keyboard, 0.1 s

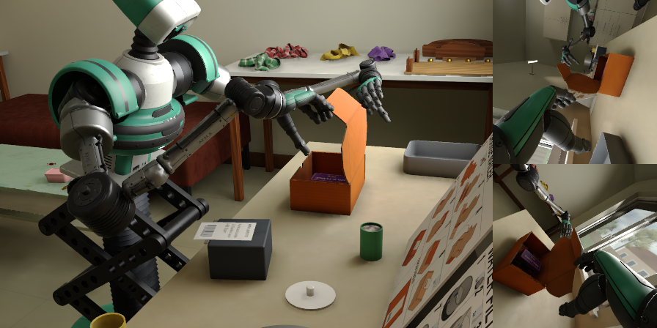R 120 349 1140, 55 82 18, 40 -44 80, 84, tips 14 -3 124, 21 96 126, 4 96 125, -13 97 121, -28 97 106. L 351 422 1527, 31 61 -73, 61 46 65, 84, tips 15 3 124, 21 -96 126, 4 -96 125, -13 -96 122, -28 -97 106. Base. Camera 1311, -2 34 94, 100 6 0

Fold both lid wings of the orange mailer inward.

R> d3 f1 s12 q3 l3
